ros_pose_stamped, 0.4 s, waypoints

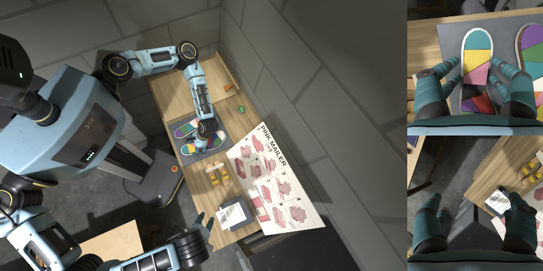R 552 -113 238, 0 0 -100, 0 100 0, 112, tips 19 -66 131, 19 66 131, -19 66 131, -19 -66 131. L 345 218 40, -25 -24 -94, -69 72 0, 55, tips 19 35 131, 19 -35 131, -19 -36 131, -19 35 131. Base. Camera 561 -11 975, -20 30 -93, 89 45 -5
right_pose: {position: {x: 0.5516, y: -0.1128, z: 0.2380}, orientation: {x: 0.000, y: -1.000, z: 0.001, w: 0.001}}
right_gripper: {position: 0.1117}
right_thumb: {thumb_x: 0.0186, thumb_y: -0.0659, thumb_z: 0.1312}
right_index: {index_x: 0.0186, index_y: 0.0657, index_z: 0.1312}
right_middle: {middle_x: -0.0186, middle_y: 0.0657, middle_z: 0.1312}
right_ring: {ring_x: -0.0186, ring_y: -0.0657, ring_z: 0.1312}
left_pose: {position: {x: 0.3446, y: 0.2180, z: 0.0397}, orientation: {x: 0.366, y: -0.914, z: 0.066, w: 0.163}}
left_gripper: {position: 0.0547}
left_thumb: {thumb_x: 0.0186, thumb_y: 0.0355, thumb_z: 0.1314}
left_index: {index_x: 0.0186, index_y: -0.0354, index_z: 0.1313}
left_middle: {middle_x: -0.0186, middle_y: -0.0355, middle_z: 0.1309}
left_ring: {ring_x: -0.0186, ring_y: 0.0354, ring_z: 0.1310}
base: {forward: 0.0000, left: 0.0000, turn_left: 0.000}

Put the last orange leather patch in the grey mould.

right_pose: {position: {x: 0.5518, y: -0.1132, z: 0.2379}, orientation: {x: 0.000, y: -1.000, z: 0.000, w: 0.001}}
left_pose: {position: {x: 0.3438, y: 0.2552, z: 0.0722}, orientation: {x: 0.372, y: -0.912, z: 0.064, w: 0.161}}
left_gripper: {position: 0.0537}
left_thumb: {thumb_x: 0.0186, thumb_y: 0.0331, thumb_z: 0.1314}
left_index: {index_x: 0.0186, index_y: -0.0332, index_z: 0.1313}
left_middle: {middle_x: -0.0186, middle_y: -0.0331, middle_z: 0.1309}
left_ring: {ring_x: -0.0186, ring_y: 0.0330, ring_z: 0.1310}
base: {forward: 0.0001, left: -0.0001, turn_left: -0.001}
